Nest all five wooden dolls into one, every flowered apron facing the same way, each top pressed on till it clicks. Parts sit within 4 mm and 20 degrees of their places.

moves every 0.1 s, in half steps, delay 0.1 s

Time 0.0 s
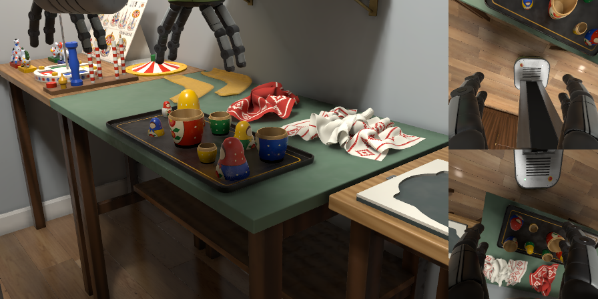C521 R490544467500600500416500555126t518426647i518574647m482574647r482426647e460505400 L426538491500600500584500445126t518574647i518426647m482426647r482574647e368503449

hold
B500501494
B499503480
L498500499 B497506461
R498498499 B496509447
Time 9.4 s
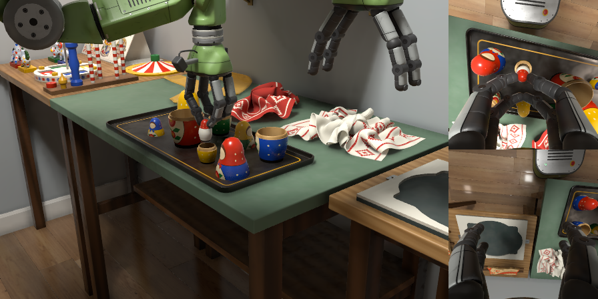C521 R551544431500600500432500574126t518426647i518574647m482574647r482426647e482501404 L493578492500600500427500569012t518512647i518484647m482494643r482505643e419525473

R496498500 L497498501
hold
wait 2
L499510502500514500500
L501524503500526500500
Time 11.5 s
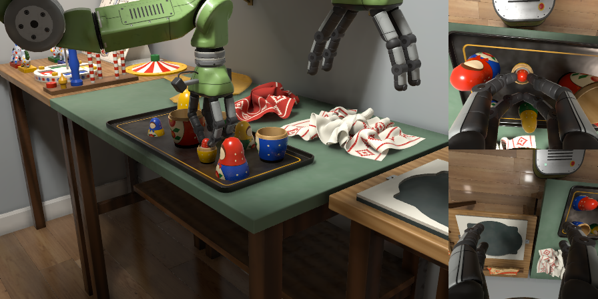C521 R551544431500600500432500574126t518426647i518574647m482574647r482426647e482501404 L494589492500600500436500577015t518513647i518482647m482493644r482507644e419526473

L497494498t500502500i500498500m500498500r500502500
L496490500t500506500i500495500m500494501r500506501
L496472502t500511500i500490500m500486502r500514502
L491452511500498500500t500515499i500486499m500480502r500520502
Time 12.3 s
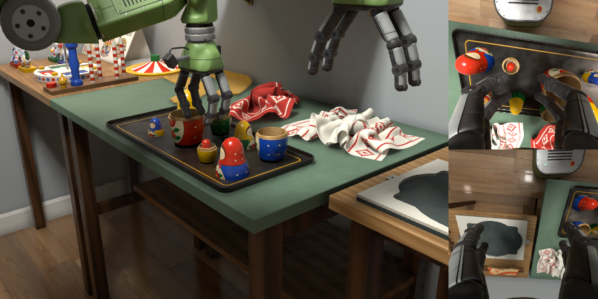C521 R551544431500600500432500574126t518426647i518574647m482574647r482426647e482501404 L488577500501600500431500572046t518531646i518469647m482471646r482529646e416526475

L434488589499474502500
L433490590502474501500
L433490590502474501500
L435492587501474503500
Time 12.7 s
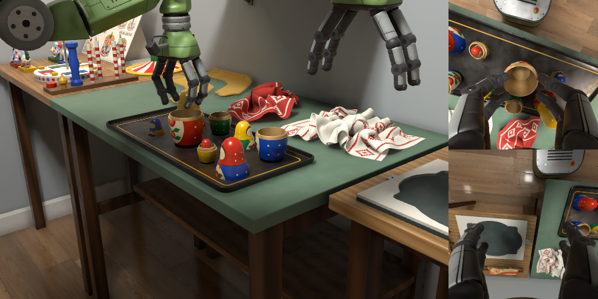C521 R551544431500600500432500574126t518426647i518574647m482574647r482426647e482501404 L475575518501600500418501558047t518531646i518469647m482468646r482531646e410527479

L438492582502474501500
L444494576502476501500
L454496561502482501500
L466496545502486501500
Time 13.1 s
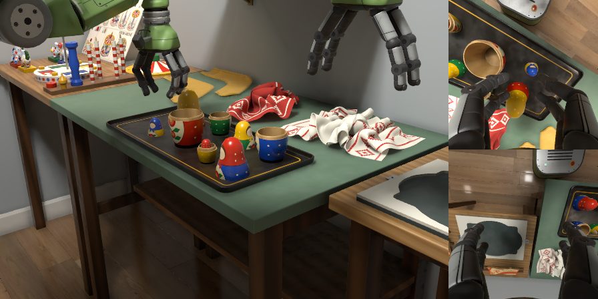C521 R551544431500600500432500574126t518426647i518574647m482574647r482426647e482501404 L464573533500600500410501544047t518531646i518469647m482468646r482532646e407526484

L481498524
hold
hold
hold
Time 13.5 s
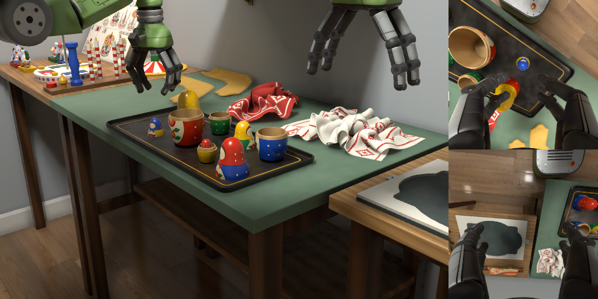C521 R551544431500600500432500574126t518426647i518574647m482574647r482426647e482501404 L460573539500600500408500538047t518531646i518469647m482468646r482532646e406526486

hold
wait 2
L499500497
hold
hold
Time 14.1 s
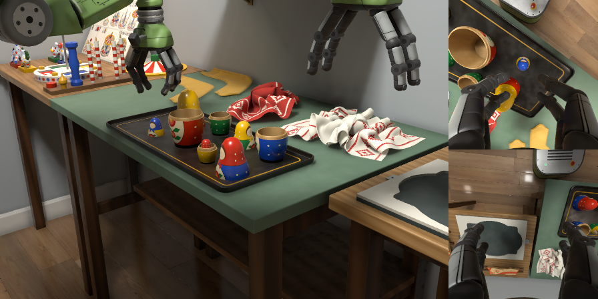C521 R551544431500600500432500574126t518426647i518574647m482574647r482426647e482501404 L460573539500600500408500538047t518531646i518469647m482468646r482532646e406526486

hold
L497516501
L497536501
L498556499
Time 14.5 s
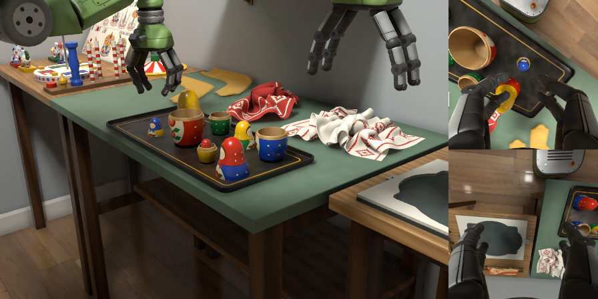C521 R551544431500600500432500574126t518426647i518574647m482574647r482426647e482501404 L460574539500600500408500538047t518531646i518469647m482468646r482532646e406526486

L498564499
L498562499
L497554498
L498538499
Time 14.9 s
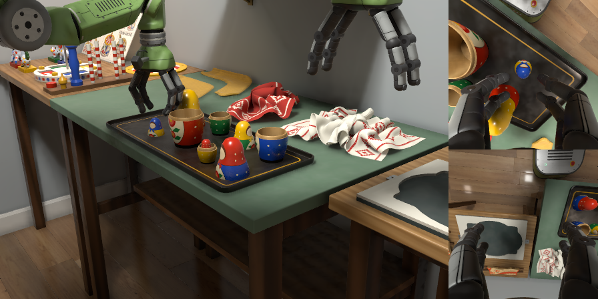C521 R551544431500600500432500574126t518426647i518574647m482574647r482426647e482501404 L460587539499600500408499538047t518531646i518469647m482468646r482532646e405529485

L498524499
L498510499
hold
hold
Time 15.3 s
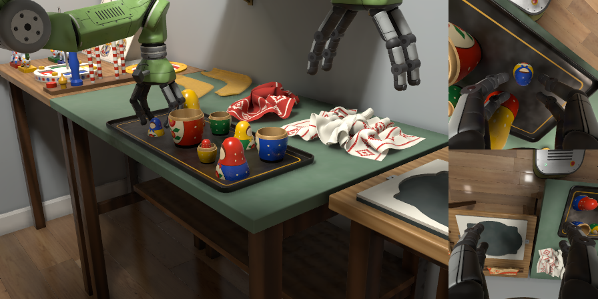C521 R551544431500600500432500574126t518426647i518574647m482574647r482426647e482501404 L460593539500600500408500538047t518531646i518469647m482468646r482532646e405529485

L498500499498500499500t500498501i500503500m500503500r500497500
Lt500493501i500509500m500508500r500492500
Lt500489500i500513500m500512500r500488500
Lt500487500i500513500m500512500r500488500
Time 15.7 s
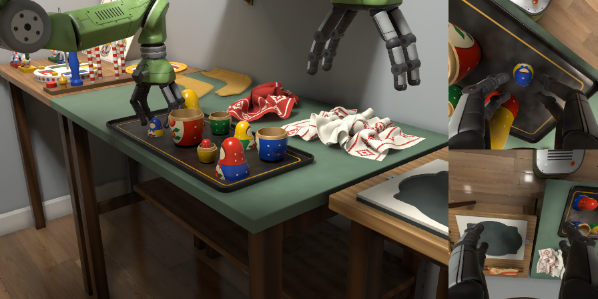C521 R551544431500600500432500574126t518426647i518574647m482574647r482426647e482501404 L460593539500600500408500538044t518530647i518470647m482470646r482530646e405529485

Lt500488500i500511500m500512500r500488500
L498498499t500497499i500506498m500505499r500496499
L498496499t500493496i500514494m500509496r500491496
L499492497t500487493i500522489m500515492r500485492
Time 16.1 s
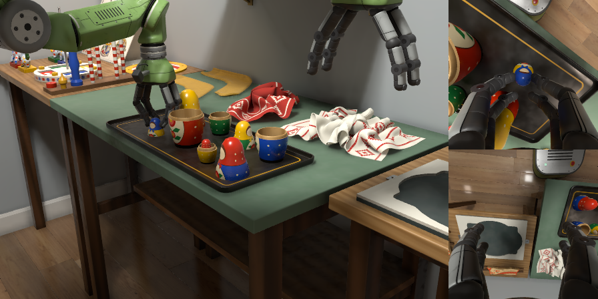C521 R551544431500600500432500574126t518426647i518574647m482574647r482426647e482501404 L460593539500600500408500538023t518519648i518480648m482484646r482516646e405529485

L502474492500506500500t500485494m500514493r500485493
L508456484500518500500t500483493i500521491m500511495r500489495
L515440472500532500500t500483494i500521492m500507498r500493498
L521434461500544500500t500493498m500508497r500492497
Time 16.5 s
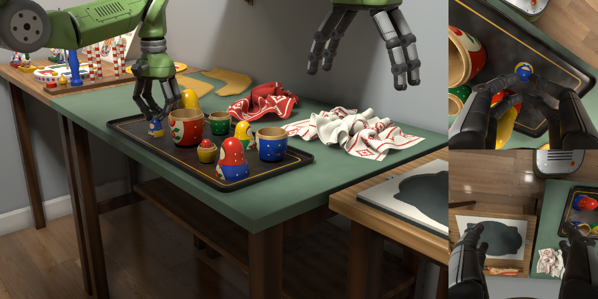C521 R551544431500600500432500574126t518426647i518574647m482574647r482426647e482501404 L461588538500600500410500544000t518509643i518494641m482494641r482506641e405529484

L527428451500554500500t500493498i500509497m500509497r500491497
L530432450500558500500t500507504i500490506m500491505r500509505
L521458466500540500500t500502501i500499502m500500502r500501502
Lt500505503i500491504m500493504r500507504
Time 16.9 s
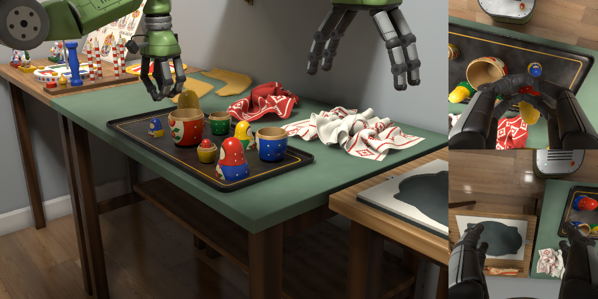C521 R551544431500600500432500574126t518426647i518574647m482574647r482426647e482501404 L466574529500600500431500572000t518509644i518495643m482493643r482507643e406527482

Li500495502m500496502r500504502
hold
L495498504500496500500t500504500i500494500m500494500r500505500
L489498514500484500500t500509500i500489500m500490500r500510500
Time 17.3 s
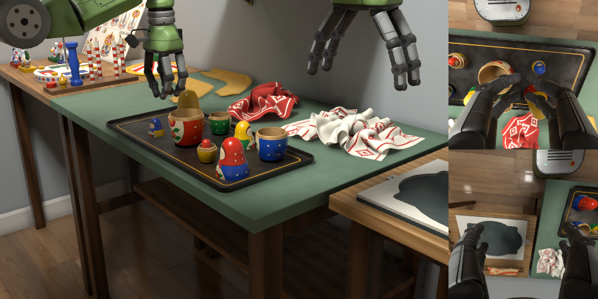C521 R551544431500600500432500574126t518426647i518574647m482574647r482426647e482501404 L467573527500600500436500577009t518513647i518488646m482488646r482512646e407526481

L482500526500472500500t500514500i500485500m500485500r500515500
L473502540500458500500t500514500i500485500m500485500r500515500
L470502545500452500500
L475500541500458500500i500494500
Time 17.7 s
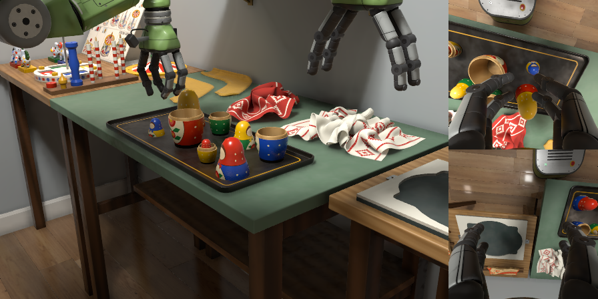C521 R551544431500600500432500574126t518426647i518574647m482574647r482426647e482501404 L464573532500600500423500564037t518527647i518474646m482474647r482526647e406526483

L480500530500470500500
L489498514500484500500
hold
hold
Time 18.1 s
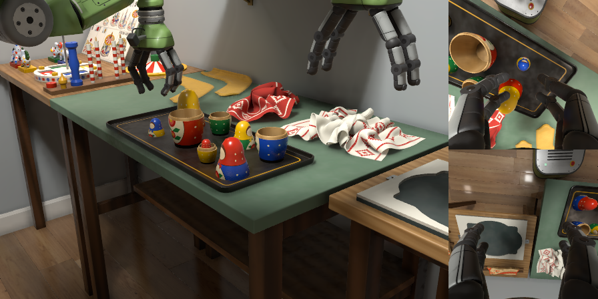C521 R551544431500600500432500574126t518426647i518574647m482574647r482426647e482501404 L460573539500600499410501544047t518531647i518469646m482468646r482531646e406526486

L499518497
L498538499502500501500
L498558499
L498564499
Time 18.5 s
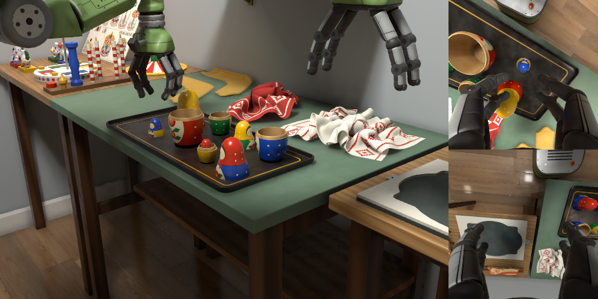C521 R551544431500600500432500574126t518426647i518574647m482574647r482426647e482501404 L460577538500600500410500544047t518531647i518469646m482468646r482531646e406527485

L498564499
L498554499
L498538499
L497524498
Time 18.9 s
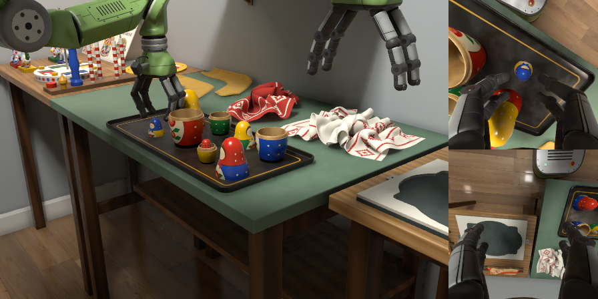C521 R551544431500600500432500574126t518426647i518574647m482574647r482426647e482501404 L461590539499600500410499544047t518531647i518468646m482468646r482531646e405529485

L498510499
hold
hold
hold
Lt500494500i500505500m500505500r500495500
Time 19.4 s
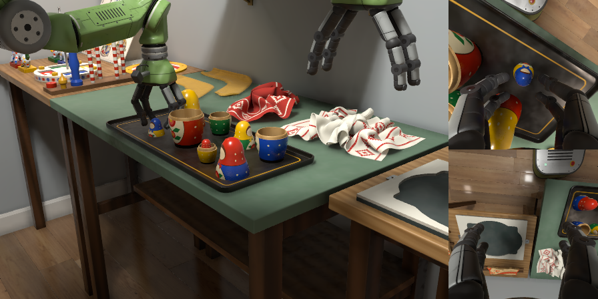C521 R551544431500600500432500574126t518426647i518574647m482574647r482426647e482501404 L460593538500600500410500544047t518531647i518468646m482468646r482531646e405529484

Lt500489500i500511500m500511500r500489500
Lt500488500i500512500m500512500r500488500
Lt500488500i500512500m500512500r500488500
Lt500495500i500510500m500510500r500494500
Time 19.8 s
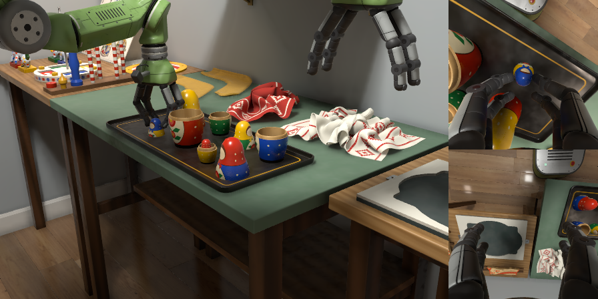C521 R551544431500600500432500574126t518426647i518574647m482574647r482426647e482501404 L460593538500600500410500544025t518520647i518479646m482478647r482521647e405529484

Lt500500499i500499500m500505500r500495500
L498498499t500497499i500503499m500501500r500499500
L498492499501502498500t500490497i500511496m500507497r500492497
L502472492501508498500t500485495i500520493m500515493r500484493
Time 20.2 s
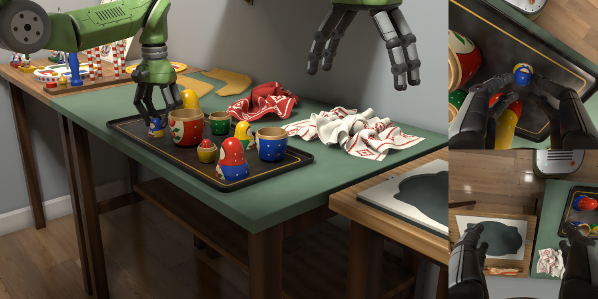C521 R551544431500600500432500574126t518426647i518574647m482574647r482426647e482501404 L460593538500600500410500544024t518519647i518479647m482485647r482516647e405529484

L509452482500518500500t500483493i500525490m500519491r500481491
L517434468500532500500m500513494r500487494
L523424458500544500500
L531428446499556502500i500525490
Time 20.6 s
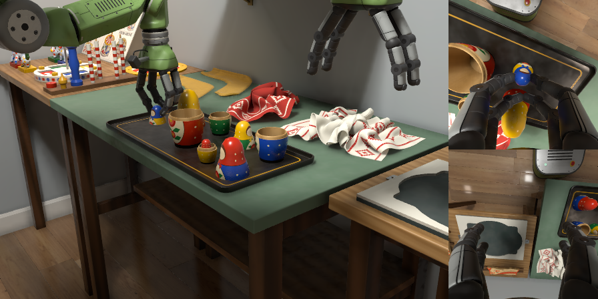C521 R551544431500600500432500574126t518426647i518574647m482574647r482426647e482501404 L463582534501600501419500558020t518516647i518481647m482494642r482506642e405529483

L537440439499566502500
L542464432499574502500
L542486427497578501500
L543498426497578501500
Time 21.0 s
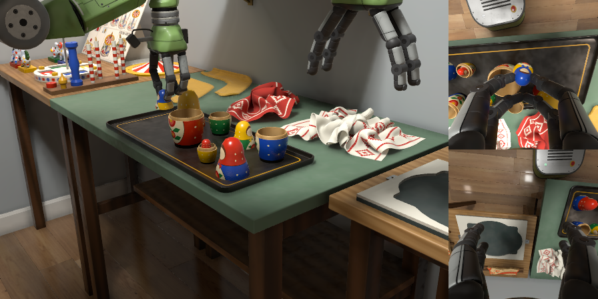C521 R551544431500600500432500574126t518426647i518574647m482574647r482426647e482501404 L471572521500600501455499589020t518517647i518481647m482494642r482506642e407527480

L543500426498578499500
L543500426500580500500
L542500427500578500500
L544502428498578499500
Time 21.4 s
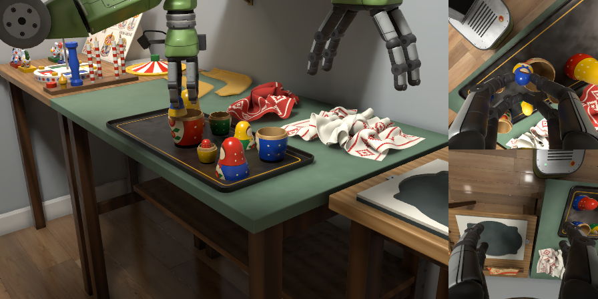C521 R551544431500600500432500574126t518426647i518574647m482574647r482426647e482501404 L481572506499600501511499599020t518517647i518481647m482494642r482506642e410525476

L541508429498578499500
L539516432499574497500
L535524439499564497500
L527526451498550499500
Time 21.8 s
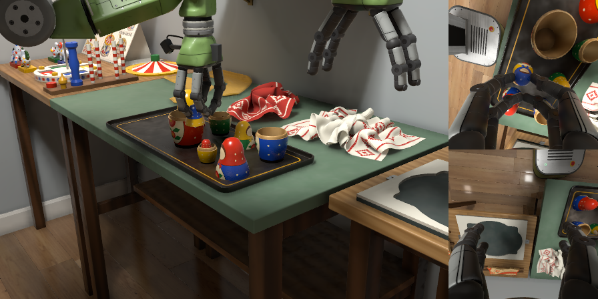C521 R551544431500600500432500574126t518426647i518574647m482574647r482426647e482501404 L489574493500600501556500583020t518517647i518481647m482494642r482506642e415524473

L519520465498538499500
L509510482499520497500
L500502496
L496500500500500500500
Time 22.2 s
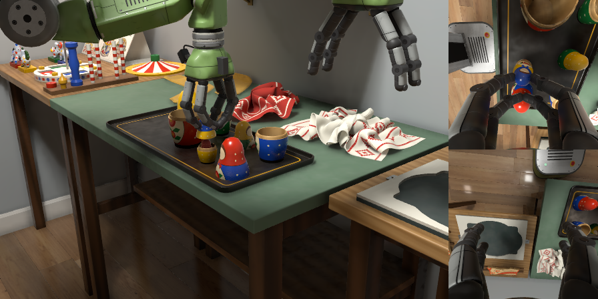C521 R551544431500600500432500574126t518426647i518574647m482574647r482426647e482501404 L494579485500600500577500564020t518517647i518481647m482494642r482506642e418524471

L497498501500500500500
hold
hold
hold
L496498502
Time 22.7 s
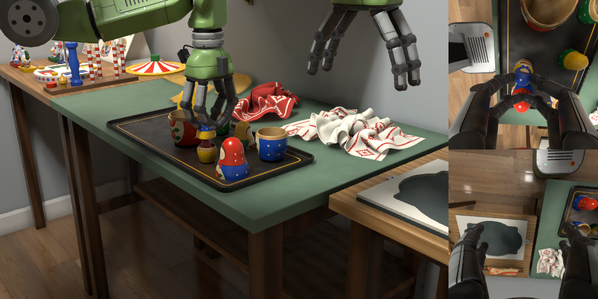C521 R551544431500600500432500574126t518426647i518574647m482574647r482426647e482501404 L494579485500600500577500564020t518517647i518481647m482494642r482506642e418524471

hold
hold
hold
L497518501500498500500
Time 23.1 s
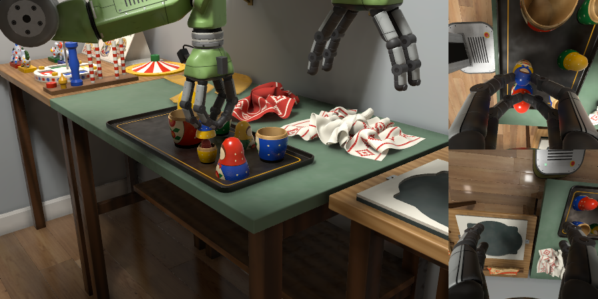C521 R551544431500600500432500574126t518426647i518574647m482574647r482426647e482501404 L493579485500600500577500564020t518517647i518481647m482494642r482506642e418524471

L499534502
L499534502500498500500
L500520500
L498512499
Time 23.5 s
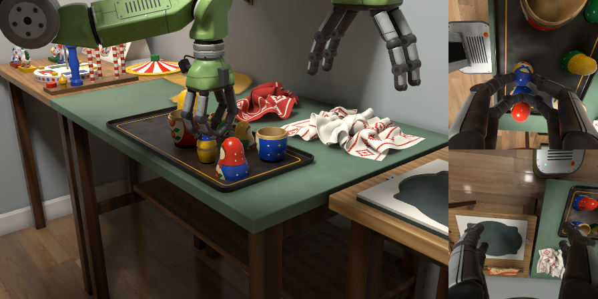C521 R551544431500600500432500574126t518426647i518574647m482574647r482426647e482501404 L494585486500600500576500565020t518517647i518481647m482494642r482506642e418525471

L496510500
L496512500
L496514500
hold
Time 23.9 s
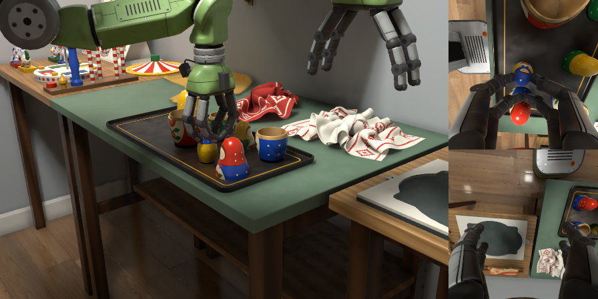C521 R551543431500600500432500574126t518426647i518574647m482574647r482426647e482501404 L494586486500600501576499565020t518517647i518481647m482494642r482506642e418525471

hold
L494488506498504499500
L494464513498514499500
L497444528498532499500
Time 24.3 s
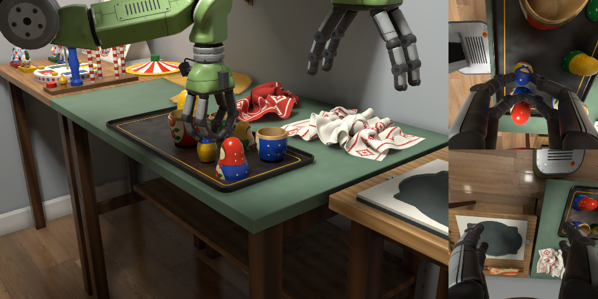C521 R551544431500600500432500574126t518426647i518574647m482574647r482426647e482501404 L494585486500600500578500563020t518517647i518481647m482494642r482506642e418525471

L499432544500550500500
L496430553500562500500
L497432559500566500500
L496446563502572501500
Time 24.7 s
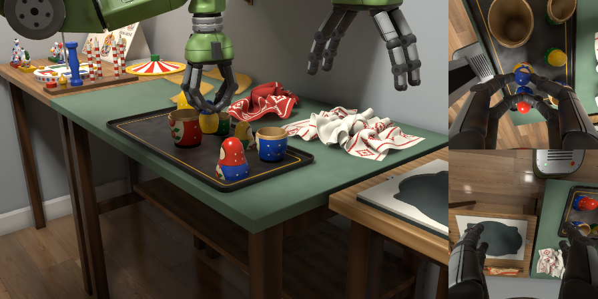C521 R551544431500600500432500574126t518426647i518574647m482574647r482426647e482501404 L494571495501600500595499531020t518516647i518481647m482494642r482506642e419521474

L498464569502576501500
L499482572500580500500
L497494573500582500500
L496506572500582500500
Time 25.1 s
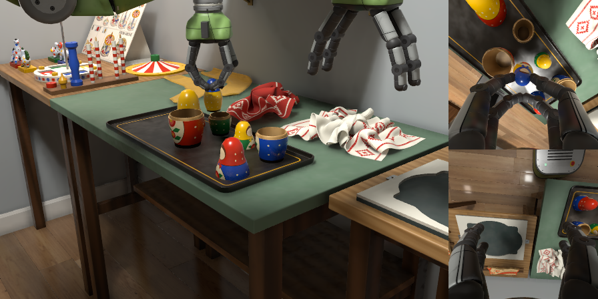C521 R551544431500600500432500574126t518426647i518574647m482574647r482426647e482501404 L494565510500600499597500477020t518516647i518481647m482494642r482506642e422516480

L495512570501580498500
L496518563501576498500
L497522559501570498500
L499520548503556499500
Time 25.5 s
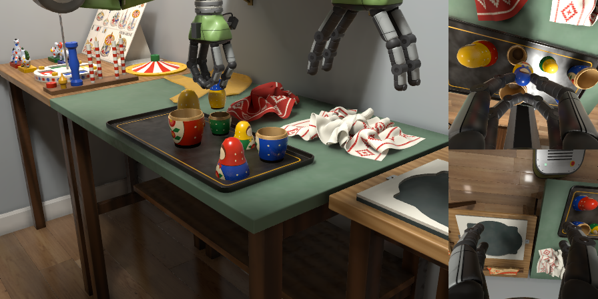C521 R551544431500600500432500574126t518426647i518574647m482574647r482426647e482501404 L493568522500600499575500433020t518516647i518481647m482494642r482506642e425512486

L497514536501540498500
L497506517501522498500
hold
hold
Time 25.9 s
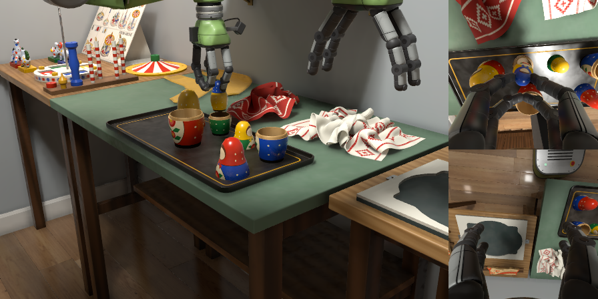C521 R551544431500600500432500574126t518426647i518574647m482574647r482426647e481501404 L493571530500600500550500413020t518516647i518481647m482494642r482506642e427510490

hold
L497498501
hold
L497508501
L498524499
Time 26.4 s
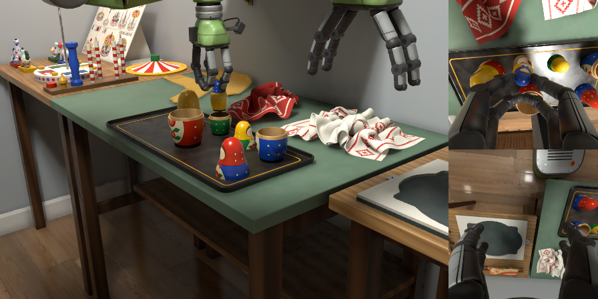C521 R551544431500600500432500574126t518426647i518574647m482574647r482426647e482501404 L493571530500600500550500414020t518516647i518481647m482494642r482506642e427510490

L498538499500498500500
L500548500
L498546499
L498538499501500498500
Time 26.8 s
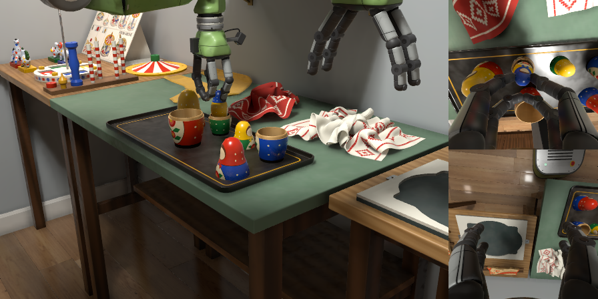C521 R551544431500600500432500574126t518426647i518574647m482574647r482426647e481501404 L493577530500600500551500414020t518516647i518481647m482494642r482506642e427512491

L498524499
L497516498
hold
L496502500
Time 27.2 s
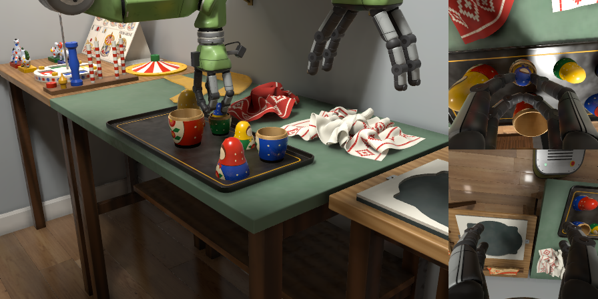C521 R551544431500600500432500574126t518426647i518574647m482574647r482426647e481501404 L493584530500600500551500414020t518517647i518481647m482494642r482506642e427513490

Lt500485495i500525489
L497502501
hold
hold
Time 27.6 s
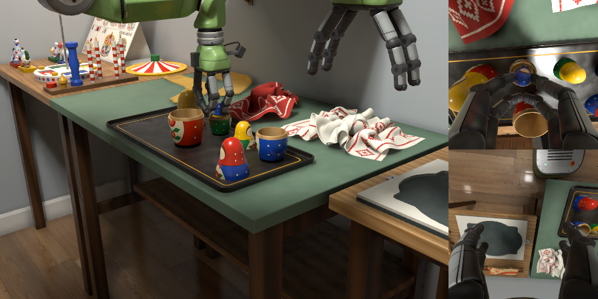C521 R551544431500600500432500574126t518426647i518574647m482574647r482426647e482501404 L494585530500600500551500414020t518517647i518481647m482494642r482506642e427513490

Lt500483493
Lt500491497i500513496m500505498r500495498
Lt500501500i500501500m500501500r500499500
L496500500i500499500m500499500r500501500
L496498500t500502500i500499500m500498500r500502500
Lt500502500i500498500m500498500r500502500
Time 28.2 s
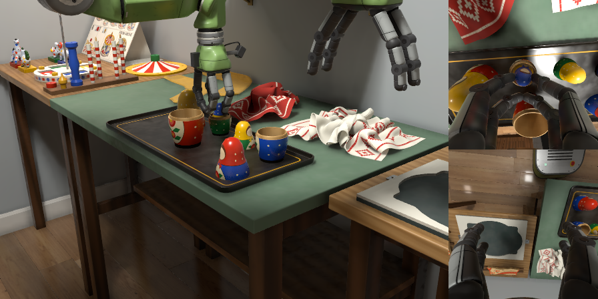C521 R551544431500600500432500574126t518426647i518574647m482574647r482426647e482501404 L494585530501600500551500414023t518519647i518480647m482493643r482507643e427513490

L498494499t500502500i500498500m500497500r500503500
L499480497t500507500i500492500m500488502r500512502
L500458496500502500500t500508499i500491500m500483503r500517503
L514454481500508500500i500494500m500484503r500516503
L536464456500518500500m500489502
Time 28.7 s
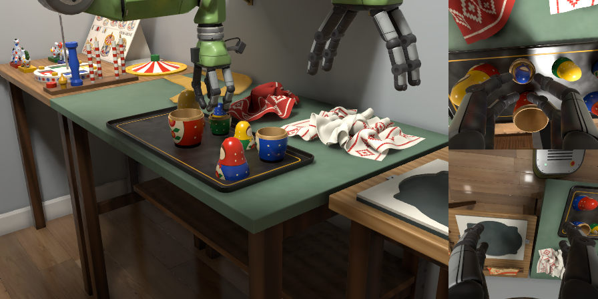C521 R551544431500600500432500574126t518426647i518574647m482574647r482426647e482501404 L494581530500600500551500414037t518526647i518473647m482483645r482518645e427513490

L553484436500526500500r500505501
L560498429500530500500
L554506434500528500500r500502500
L544506447500522500500m500499500
